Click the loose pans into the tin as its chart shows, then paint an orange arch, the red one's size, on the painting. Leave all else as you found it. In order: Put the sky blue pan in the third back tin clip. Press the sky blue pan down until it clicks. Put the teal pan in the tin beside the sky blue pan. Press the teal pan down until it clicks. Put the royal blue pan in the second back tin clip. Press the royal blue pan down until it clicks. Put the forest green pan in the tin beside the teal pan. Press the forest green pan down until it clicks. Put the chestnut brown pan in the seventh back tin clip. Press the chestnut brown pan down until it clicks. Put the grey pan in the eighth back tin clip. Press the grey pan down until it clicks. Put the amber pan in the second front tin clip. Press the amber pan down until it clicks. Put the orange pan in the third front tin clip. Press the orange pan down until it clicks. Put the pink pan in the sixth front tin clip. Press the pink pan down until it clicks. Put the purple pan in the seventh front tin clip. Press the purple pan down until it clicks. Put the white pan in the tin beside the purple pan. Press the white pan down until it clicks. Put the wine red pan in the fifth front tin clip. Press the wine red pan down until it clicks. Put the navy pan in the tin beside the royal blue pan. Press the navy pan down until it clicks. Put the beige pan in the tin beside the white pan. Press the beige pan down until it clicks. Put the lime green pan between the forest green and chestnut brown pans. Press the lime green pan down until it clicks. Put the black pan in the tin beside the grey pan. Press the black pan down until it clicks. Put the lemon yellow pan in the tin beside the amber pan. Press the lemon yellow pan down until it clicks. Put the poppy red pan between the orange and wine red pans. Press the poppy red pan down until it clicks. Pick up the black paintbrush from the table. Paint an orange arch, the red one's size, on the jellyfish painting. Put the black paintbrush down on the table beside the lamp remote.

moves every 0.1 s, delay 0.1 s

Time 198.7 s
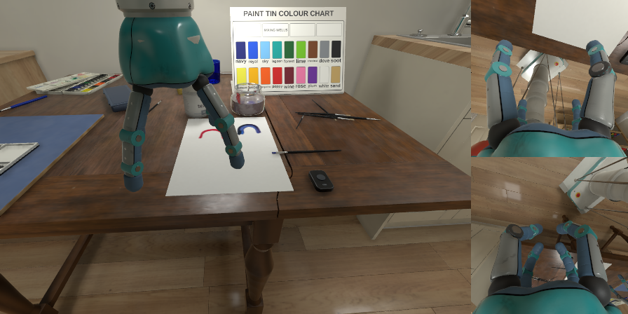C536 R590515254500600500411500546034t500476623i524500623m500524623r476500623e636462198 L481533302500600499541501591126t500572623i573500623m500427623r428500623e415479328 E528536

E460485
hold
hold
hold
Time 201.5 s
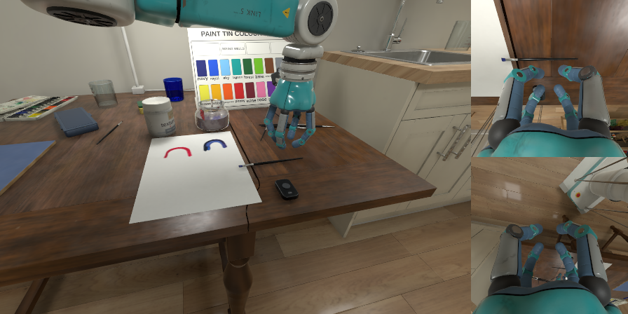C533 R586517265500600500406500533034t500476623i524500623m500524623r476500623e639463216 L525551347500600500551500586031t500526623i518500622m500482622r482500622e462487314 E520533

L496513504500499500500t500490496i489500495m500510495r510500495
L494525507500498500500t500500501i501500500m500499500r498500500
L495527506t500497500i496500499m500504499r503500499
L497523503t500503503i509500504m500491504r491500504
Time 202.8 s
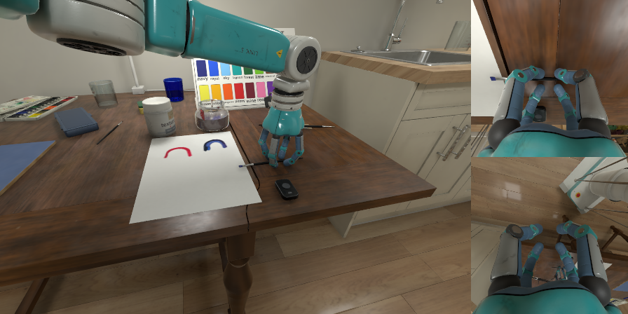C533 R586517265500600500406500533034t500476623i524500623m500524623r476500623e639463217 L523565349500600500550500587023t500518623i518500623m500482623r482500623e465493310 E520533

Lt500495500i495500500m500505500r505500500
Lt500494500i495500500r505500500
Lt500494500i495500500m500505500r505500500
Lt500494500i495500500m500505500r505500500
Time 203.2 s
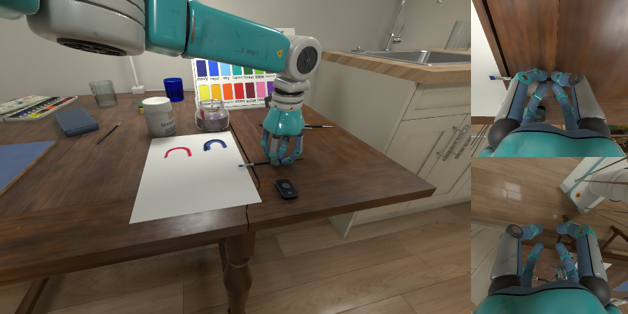C533 R586517265500600500406500533034t500476623i524500623m500524623r476500623e639463217 L523565350500600500550500587012t500511623i513500623m500486623r487500623e465493310 E520533

Lt500494500i495500500m500505500r505500500
Lt500499500i494500500m500505500r501500500
Lt500496497i495500497m500505497r505500497
Lt500493495i491500494m500509494r510500494
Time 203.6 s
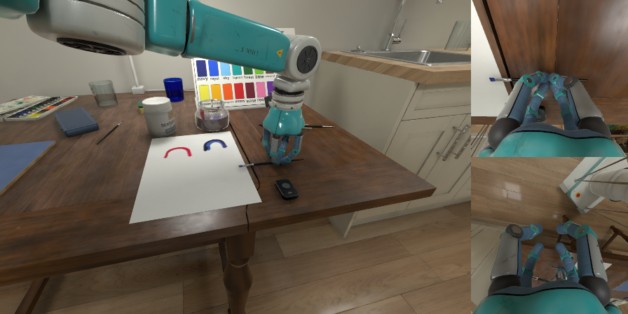C533 R586517265500600500406500533034t500476623i524500623m500524623r476500623e639463217 L523565350500600500550500587004t500508624i508500624m500490624r490500623e465493310 E520533

L499502499t500492496i491500495m500509495r510500495
hold
hold
L499497499
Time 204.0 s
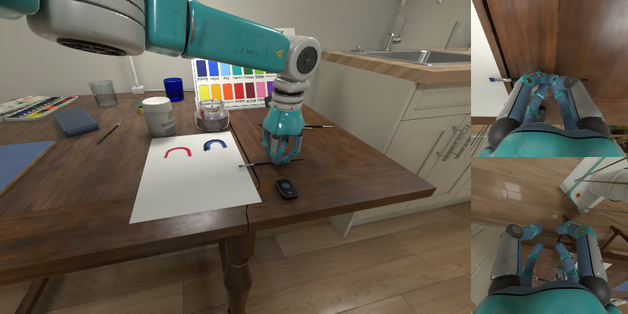C533 R586517265500600500406500533034t500476623i524500623m500524623r476500623e639463217 L523565350500600500550500587001t500506623i508500623m500491623r491500623e465493310 E520533

L499491499
L499478500i491500495r510500495
L499469499t500492496i489500494m500510494r511500494
L500478499i488500493m500511493r512500493
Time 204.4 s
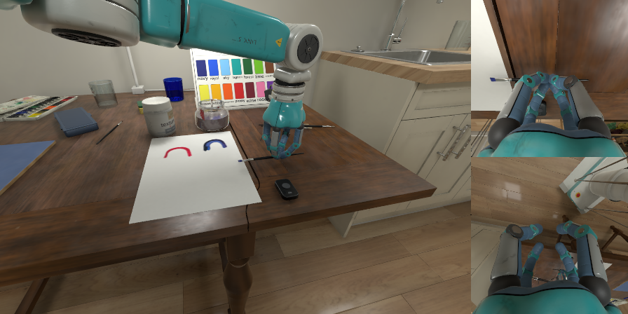C533 R586516265500600500406500533034t500476623i524500623m500524623r476500623e639463216 L523558349500600500550500587001t500506623i508500623m500491623r492500623e462490313 E520533

L500491499t500491495i487500492m500513493r513500492
L500498499t500490494i485500491m500514492r515500491
Lt500494497i491500495m500508496r509500495
L498497501500499499500
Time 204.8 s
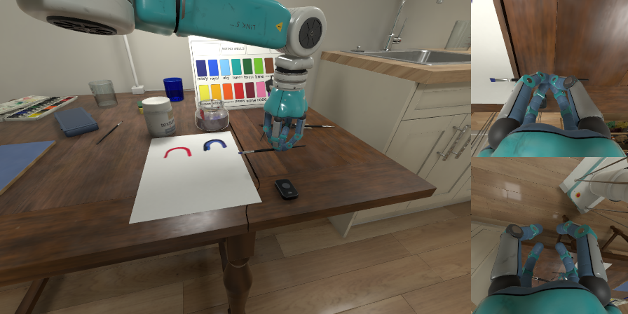C533 R586517265500600500406500533034t500476623i524500623m500524623r476500623e639463216 L523556349500600500550500587001t500506623i508500623m500491623r492500623e462489313 E520533

L493490509501497495500i490500495m500509495r510500495
L487483518503494491500i491500495m500508496r509500495
L480478528504491486500
L476475535506490482500
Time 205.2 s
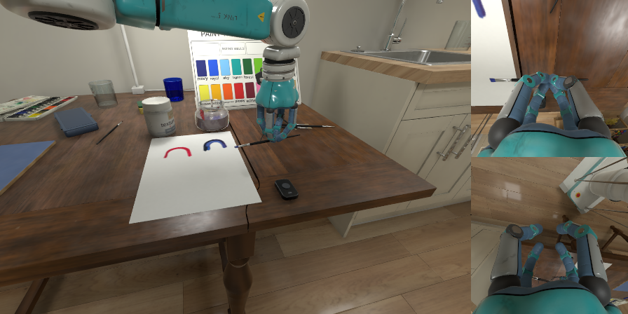C533 R586517265500600500406500533034t500476623i524500623m500524623r476500623e639463216 L518550357512599505542491590001t500506623i508500623m500491623r492500623e450487317 E520533

L474474538507489481500
L473475538508488482500
L473475538509488482500
L474474538510488482500
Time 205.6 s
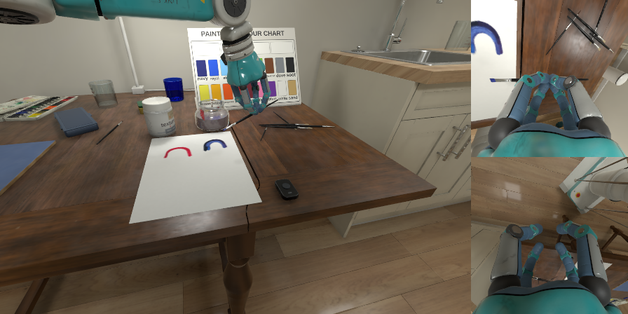C533 R586517265500600500406500533034t500476623i524500623m500524623r476500623e639463216 L507539375536591521520470593001t500506623i508500623m500491623r492500623e430486320 E520533

L475475538511488482500
L474475539511488483500
L475476538512488484500
L474477539514488484500
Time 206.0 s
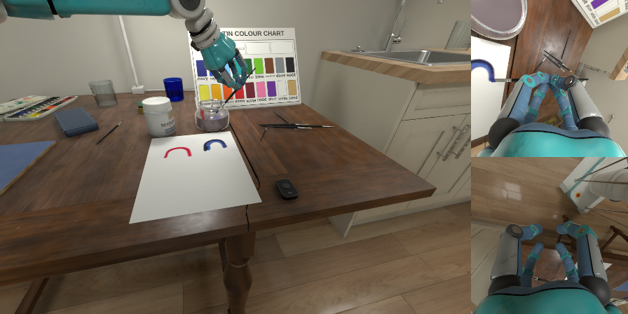C533 R586517265500600500406500533034t500476623i524500623m500524623r476500623e639463216 L496528392551574544493452588001t500506623i508500623m500491623r492500623e417487318 E520533

L474482539514488484500
L475486538515488485500
L480491531513490488500
L486494521509493492500
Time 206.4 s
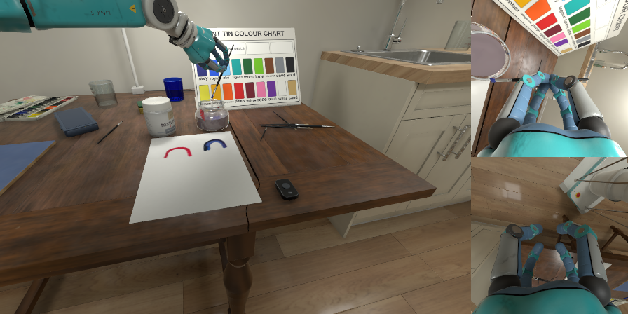C533 R586517265500600500406500533034t500476623i524500623m500524623r476500623e639463216 L485522408554551566468439573001t500506623i508500623m500491623r492500623e412491316 E520533

L493497510
L498498503502499499500
hold
hold
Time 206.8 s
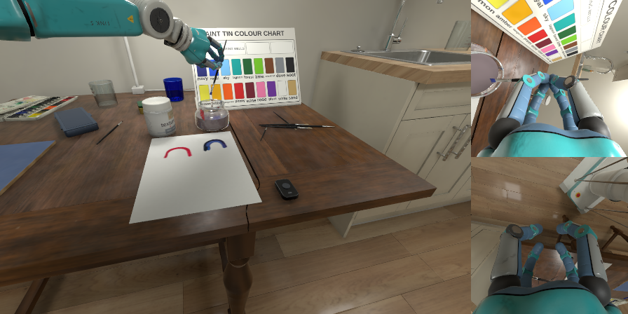C533 R586517265500600500406500533034t500476623i524500623m500524623r476500623e639463216 L483521412554547570464437569001t500506623i508500623m500491623r492500623e412493316 E520533

hold
hold
hold
L500498498
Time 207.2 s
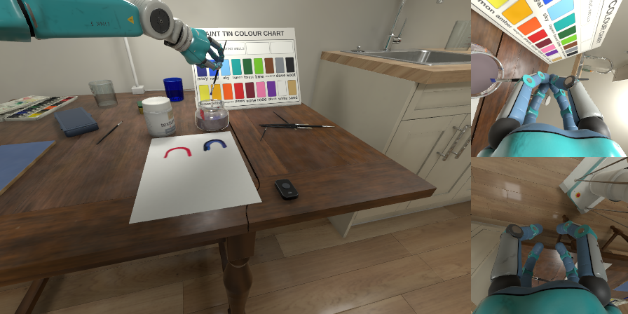C533 R586517265500600500406500533034t500476623i524500623m500524623r476500623e639463216 L483521412554547570464437569001t500506623i508500623m500491623r492500623e412493316 E520533

hold
hold
hold
L495511496
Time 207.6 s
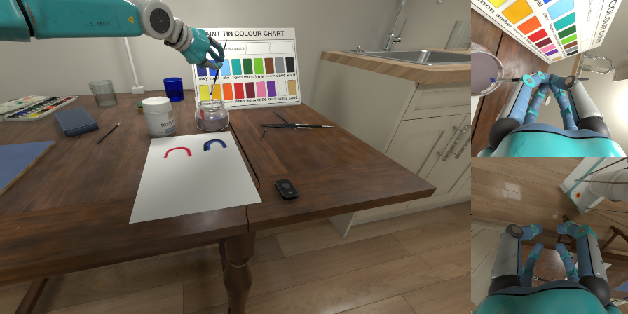C533 R586517265500600500406500533034t500476623i524500623m500524623r476500623e639463216 L483521411554547570464437569001t500506623i508500623m500491623r492500623e412493316 E520533

L492524492
L494533493
L498534498
L494530504
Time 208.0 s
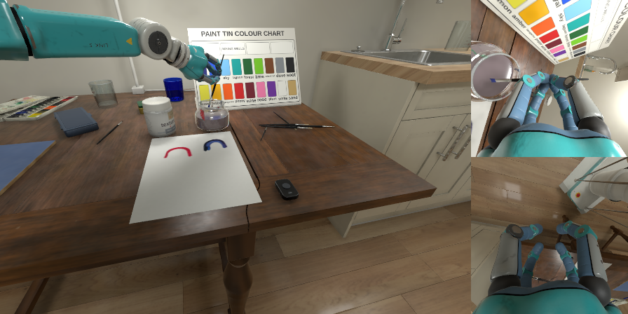C533 R586516265500600500406500533034t500476623i524500623m500524623r476500623e639463216 L481533409554547570464437569001t500506623i508500623m500491623r492500623e411497314 E520533

L491520507
L504509496
L517501485
L504498496e499497501
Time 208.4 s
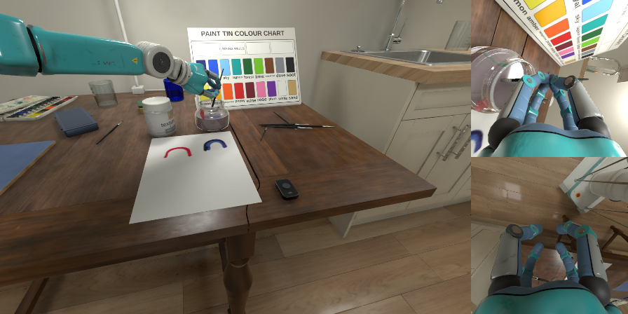C533 R586517265500600500406500533034t500476623i524500623m500524623r476500623e639463216 L482541408554547570465437569001t500506623i508500623m500491623r492500623e413502313 E520533

L486499510
L494498503
L513498488
L504498496
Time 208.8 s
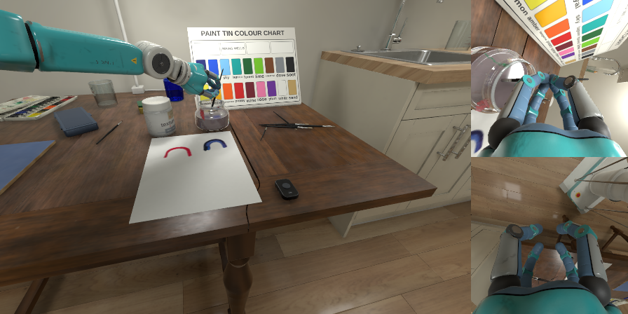C533 R586516265500600500406500533034t500476623i524500623m500524623r476500623e639463216 L482541408554547570464437569001t500506623i508500623m500491623r492500623e413501313 E520533

L486498511
L495498503
L514498488
L505498495
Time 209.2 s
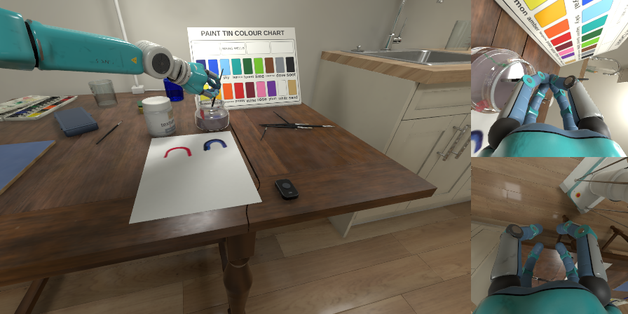C533 R586516265500600500406500533034t500476623i524500623m500524623r476500623e639463216 L483541408554547570464437569001t500506623i508500623m500491623r492500623e413500313 E520533

L485498511
L494498504e500498500
L513499488t500495497m500509495r509501495
L505498495
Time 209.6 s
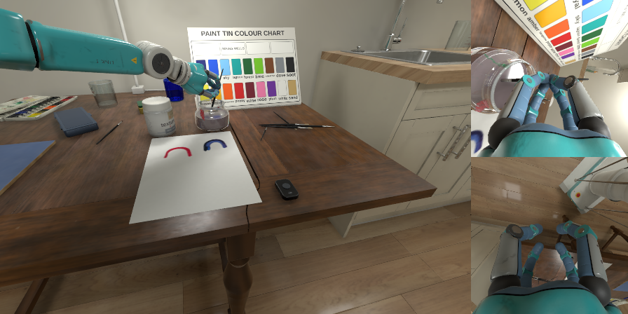C533 R586517265500600500406500533034t500476623i524500623m500524623r476500623e639463216 L483541408554547570465437569001t500506623i508500623m500491623r492500623e413501313 E520533

L486498511
L494498504e500500500
L513498488e500511496
L504498495
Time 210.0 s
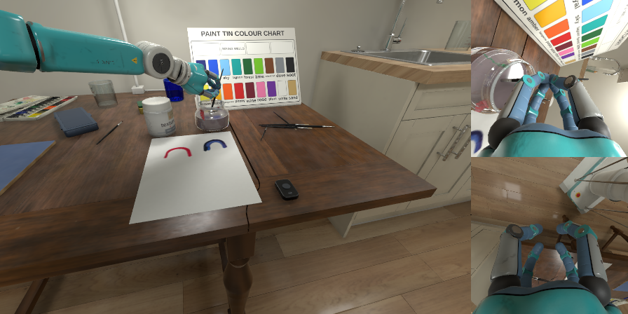C533 R586517265500600500406500533034t500476623i524500623m500524623r476500623e639463216 L483541408554547570465437569001t500506623i508500623m500491623r492500623e413501313 E520533

L486498511
L495499503
L514498488
L504498495
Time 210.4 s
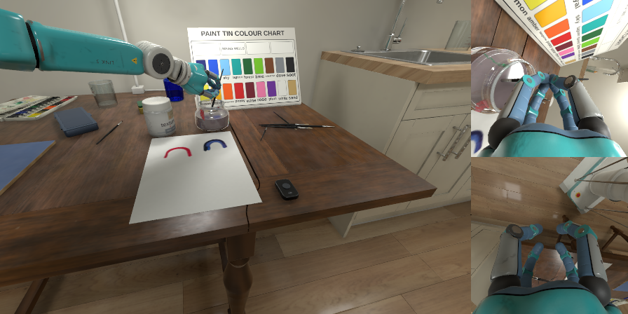C533 R586517265500600500406500533034t500476623i524500623m500524623r476500623e639463216 L483541408554547570464437569001t500506623i508500623m500491623r492500623e413500313 E520533

L485498511
L495498503
L515498487
L511498490
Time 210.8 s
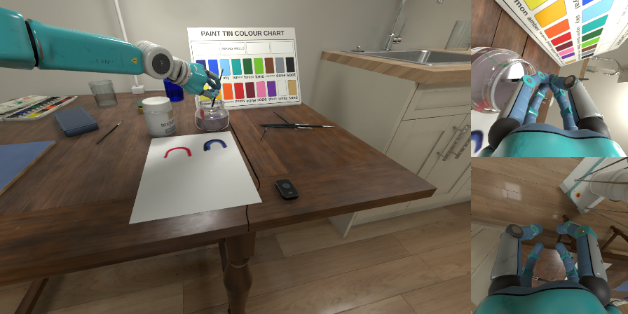C533 R586517265500600500406500533034t500476623i524500623m500524623r476500623e639463216 L483541408554547570464437569001t500506623i508500623m500491623r492500623e413500313 E520533

L494498503
L490498507
hold
hold
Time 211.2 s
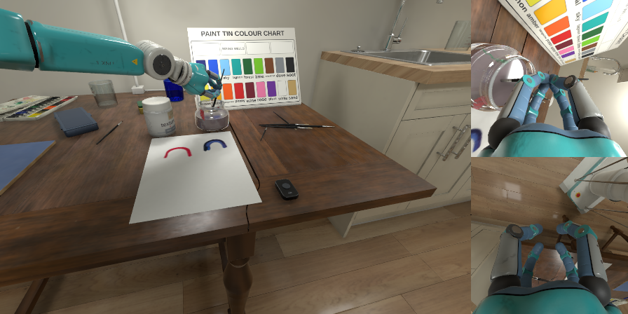C533 R586517265500600500406500533034t500476623i524500623m500524623r476500623e639463216 L481541409554547570464437569001t500506623i508500623m500491623r492500623e413499314 E520533

hold
L500483499
L499466498
L493453494499500500500
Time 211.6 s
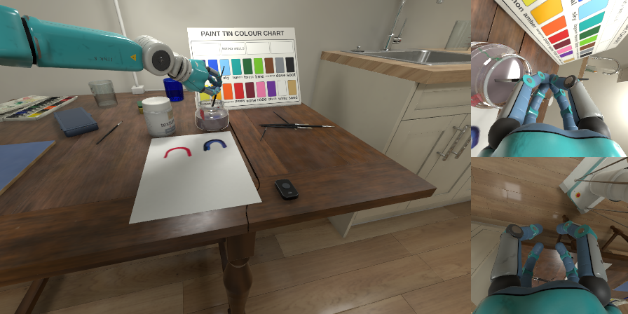C533 R586517265500600500406500533034t500476623i524500623m500524623r476500623e639463216 L481534409554547570464437569001t500506623i508500623m500491623r492500623e411496314 E520533

L484451487498501501500t500496498r509501495e470473498
L471460477498502502500r509501495e458474491
L459477466496503503500r509501495e449477482
L453489461495503503500r509501495e447477475
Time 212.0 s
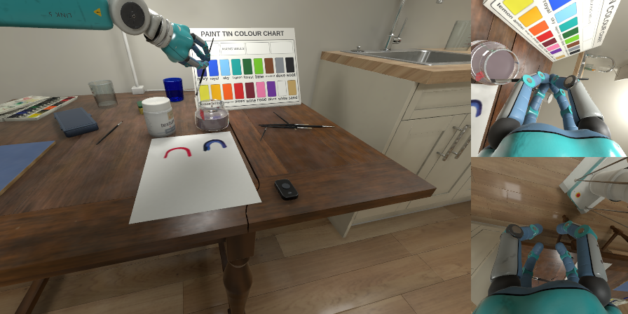C533 R586517265500600500406500533034t500476623i524500623m500524623r476500623e639463216 L470518400554551567468439572002t500506623i508500623m500491623r492500623e393486310 E520533

L452493460496504503500r509501495
L452499460496504503500r509501495
L452504460495504503500r509501495
L452508460495503503500r509501495
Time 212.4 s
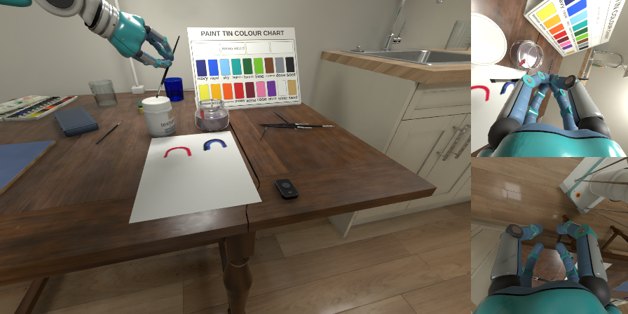C533 R586516266500600500406500533034t500476623i524500623m500524623r476500623e639463216 L450517382555557561475442577002t500506623i508500623m500491623r492500623e374475296 E520533

L452510460496503504500r509502495
L452511461496503504500r509502495
L453510462496503503500r509502495
L459508466496503503500r509502495
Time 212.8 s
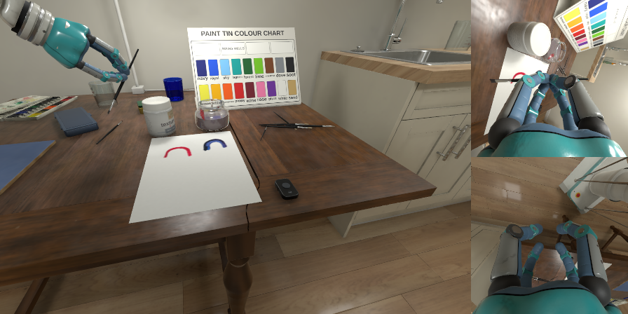C533 R586516265500600500406500533034t500476623i524500623m500524623r476500623e639463217 L430522365554564555481445582001t500506623i508500623m500491623r492500623e363462280 E520533

L464507471497503503500r509502495
L466506473497502503500i490501494r509502495
L469506474497502503500i490501494r509502495
L472506476498502502500t500495498i490501494r509502495
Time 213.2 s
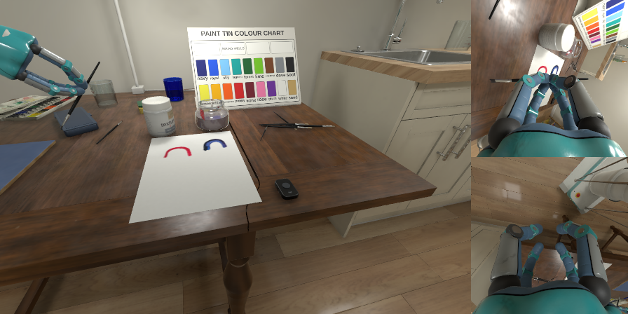C533 R586516265500600500406500533034t500476623i524500623m500524623r476500623e639463217 L415525353553569550487448585001t500506623i508500623m500491623r492500623e361450271 E520533

L472506477498502502500t500494497i488501493m500510494r511502494
L466506472497503503500t500493497i487501493m500512493r512502493
L459508465496504504500t500493496i486501491m500513492r513502492e502480483
L455509461497504504500t500492495i484501490m500515491r515502491
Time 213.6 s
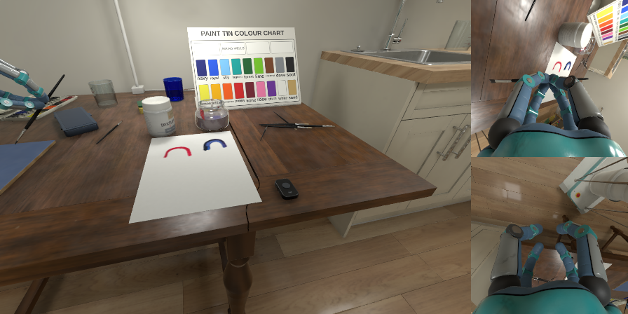C533 R586516265500600500406500533034t500476623i524500623m500524623r476500623e639463216 L401529341551573545492452587001t500506623i508500623m500491623r492500623e363440265 E520533

L454509461497503503500t500491495i483501489r516502490
L453510461496503504500t500488493i484500490m500516490
L454510460496504504500t500487492i482500489m500517489r517500489
L454510460496504504500i481500488m500518488r519500488
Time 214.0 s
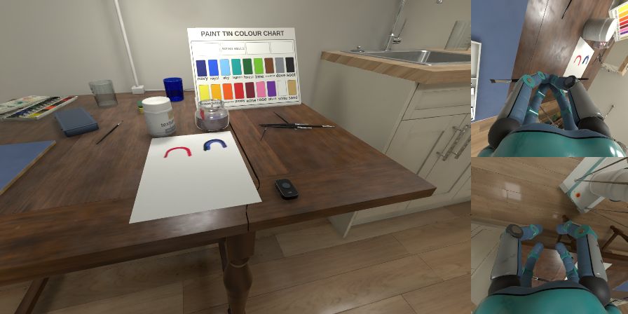C533 R586516265500600500406500533034t500476623i524500623m500524623r476500623e639463217 L381533324549578539499456590001t500506623i508500623m500491623r492500623e363435259 E520533

L453510460497503505500t500486491i480500487m500519487r520500487
L454510461497503505500t500485491i479500486m500521486r521500486
L454510461496504504500t500485490i478500485m500522485r522500485
L454511461496504504500t500484489i477500484m500523484r523500484
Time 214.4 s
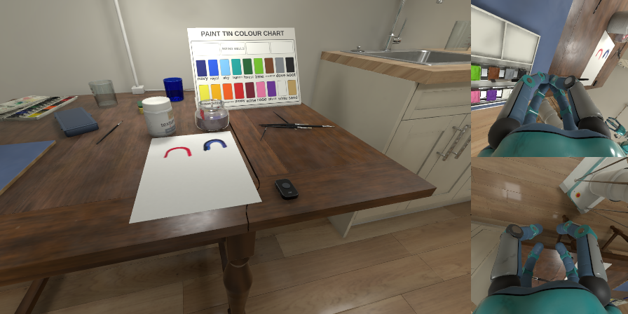C533 R586516265500600500406500533034t500476623i524500623m500524623r476500623e639463217 L361538306546583533507460591000t500505623i507500623m500492623r492500623e363435257 E520533

L455511461497503504500
L463510467497503504500
L473509476498502503500
L485505487499501502500
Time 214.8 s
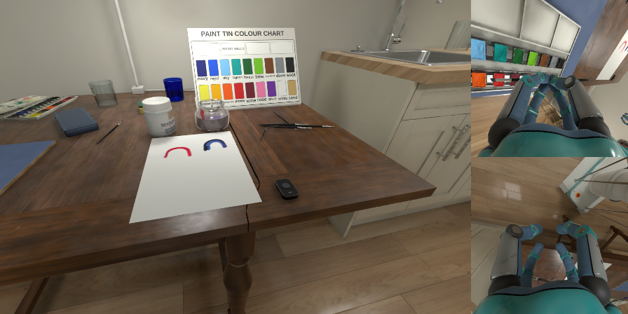C533 R586516265500600500406500533034t500476623i524500623m500524623r476500623e639463217 L345543293543586528512464592000t500505623i507500623m500492623r493500623e361440259 E520533

L494501495
hold
hold
hold
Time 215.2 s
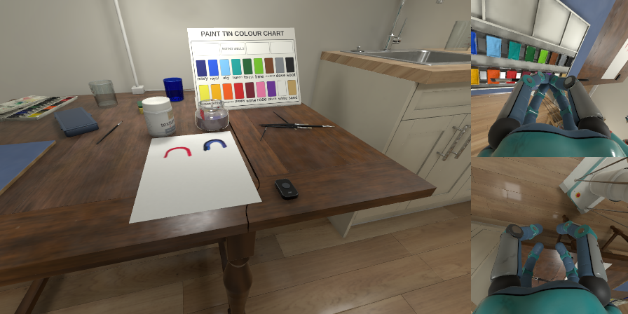C533 R586516265500600500406500533034t500476623i524500623m500524623r476500623e639463217 L343543291542586527513464593000t500505623i507500623m500492623r493500623e361440259 E520533

hold
L500499500
L499500501
hold
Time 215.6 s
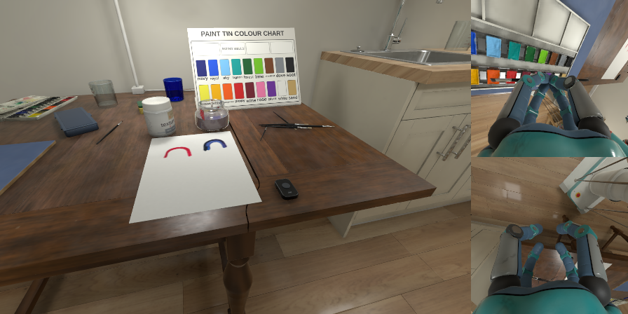C533 R586516265500600500406500533034t500476623i524500623m500524623r476500623e639463217 L343543291542587527513464593000t500505623i507500623m500492623r493500623e361440259 E520533

L500499500
hold
hold
L503503496
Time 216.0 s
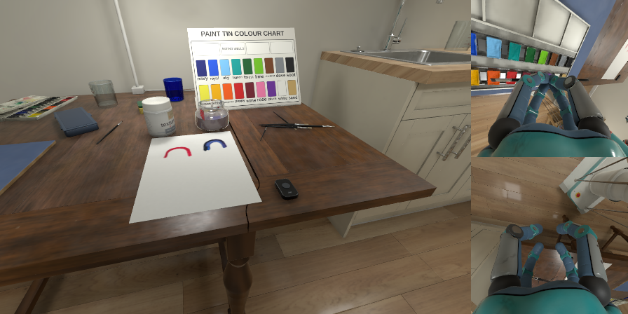C533 R586516265500600500406500533034t500476623i524500623m500524623r476500623e639463217 L343543292542587527513464593000t500505623i507500623m500492623r493500623e361440259 E520533

L506506493
L505507495
L502507499
L499506504
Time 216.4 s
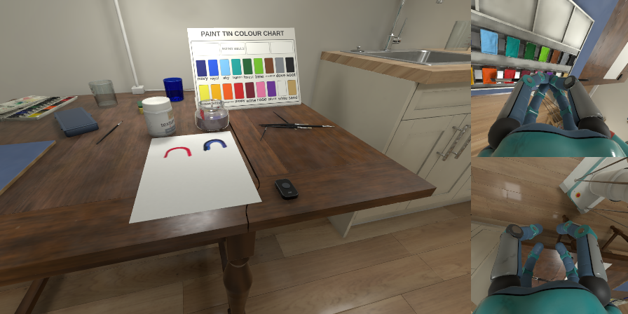C533 R586516265500600500406500533034t500476623i524500623m500524623r476500623e639463217 L345547290542586527513464593000t500505623i507500623m500492623r493500623e360442260 E520533

L497503507
L499501500
L502500493
L500500497
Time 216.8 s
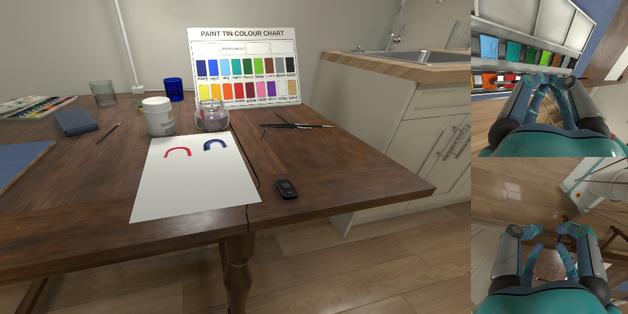C533 R586516265500600500406500533034t500476623i524500623m500524623r476500623e639463217 L344548290542587527513465593000t500505623i507500623m500492623r493500623e360442260 E520533

L498500505
L500500501
L502499494
L500499498
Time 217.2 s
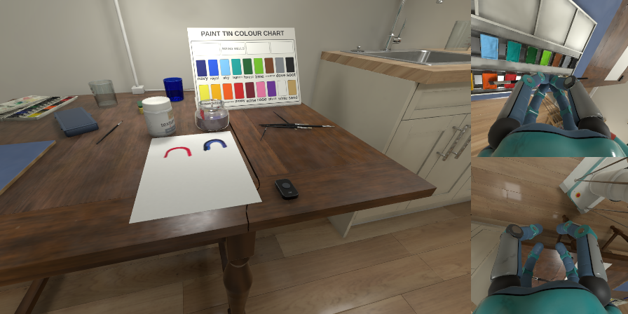C533 R586516265500600500406500533034t500476623i524500623m500524623r476500623e639463216 L344548290542587527513465593000t500505623i507500623m500492623r493500623e360442260 E520533

L498499506
L500499502
L502499494
L500499498
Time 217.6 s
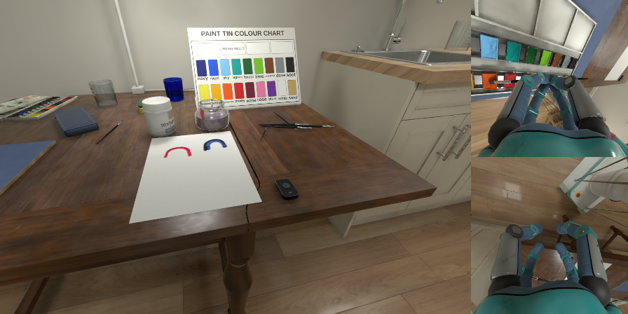C533 R586516265500600500406500533034t500476623i524500623m500524623r476500623e639463216 L345548290542587527513465593000t500505623i507500623m500492623r493500623e360442260 E520533

L498500506
L500500502
L502499493
L500498497
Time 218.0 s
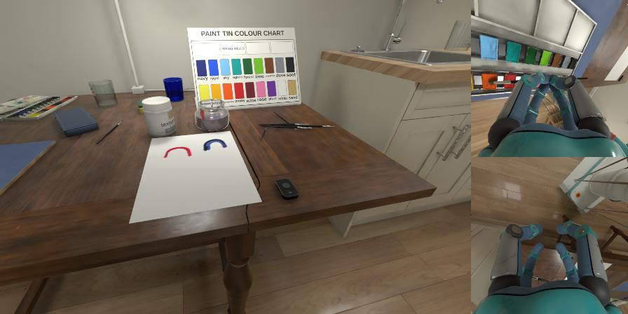C533 R586516265500600500406500533034t500476623i524500623m500524623r476500623e639463216 L345548290542587527513465593000t500505623i507500623m500492623r493500623e360442260 E520533

L498499506
L500500502
L502499493
L501493494
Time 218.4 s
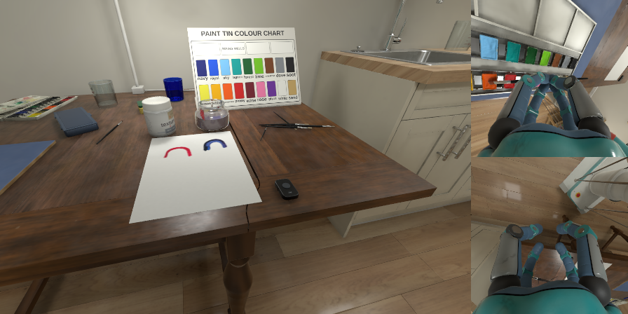C533 R586516265500600500406500533034t500476623i524500623m500524623r476500623e639463216 L345548290542587527513465593000t500505623i507500623m500492623r493500623e360442260 E520533

L499490501
L498492504
hold
hold
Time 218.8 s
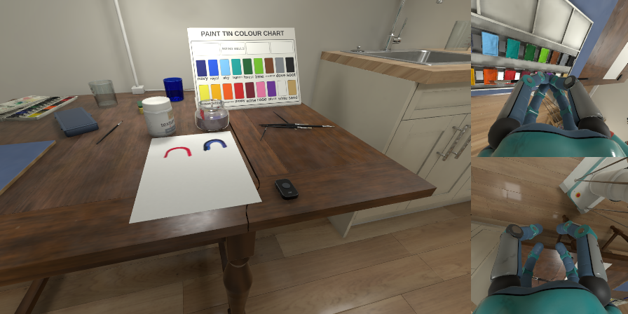C533 R586516265500600500406500533034t500476623i524500623m500524623r476500623e639463216 L344545291542587527513465593000t500505623i507500623m500492623r493500623e361441259 E520533

hold
hold
Le498501495
L501499500
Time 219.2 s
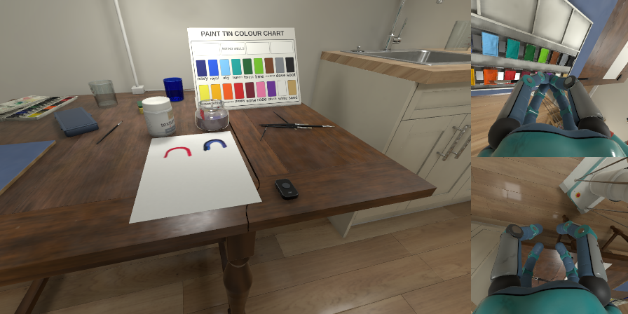C533 R586516265500600500406500533034t500476623i524500623m500524623r476500623e639463217 L344545291542587527513465593000t500505623i507500623m500492623r493500623e361441259 E520533

Le498501492
L500499500
Le498501492
hold
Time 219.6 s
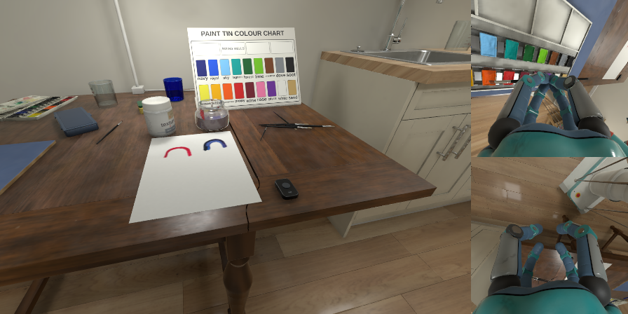C533 R586516265500600500406500533034t500476623i524500623m500524623r476500623e639463217 L344545291542587527513465593000t500505623i507500623m500492623r493500623e360441256 E520533

R497499501500499499500 L504496502e499499491
R490501506501496498500 L515492505500501500500
R481502512502492496500 L530489511500503500500
R473505517504488494500 L543491515500503500500
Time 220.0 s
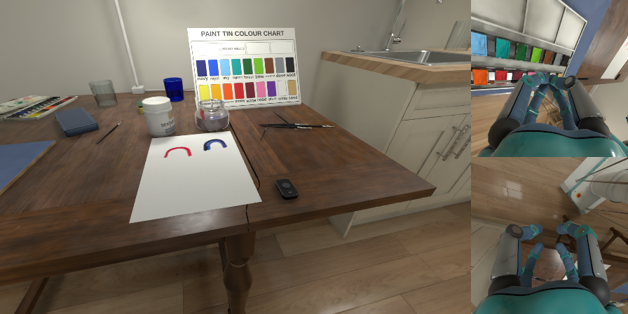C533 R581517268503600501404502527034t500476623i524500623m500524623r476500623e637465223 L351543293542587527514465592000t500505623i507500623m500492623r493500623e360438252 E520533

R468507520504486494500 L553495519500504500500
R466508521505485494500 L556497520500504500500
R466510521505485494500 L556498520500504500500
R466511521506485494500 L557498520500504500500
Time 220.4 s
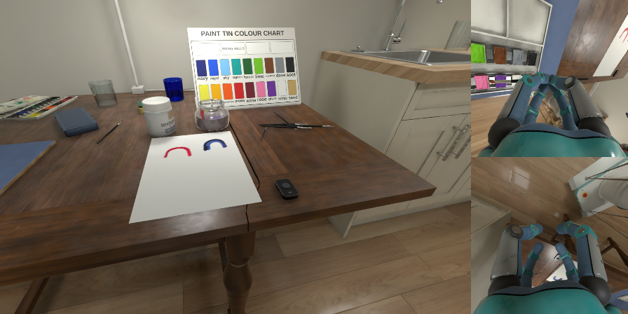C533 R568521277511599510401510506034t500476623i524500623m500524623r476500623e627470242 L374542302543587524520465592000t500505623i507500623m500492623r493500623e362435252 E520533

R466511521506485494500 L557498520500504500500
R466511521507485494500 L556498520500503500500
R467511520507486495500 L554498519500503500500
R470511518506487496500 L550499517501503500500
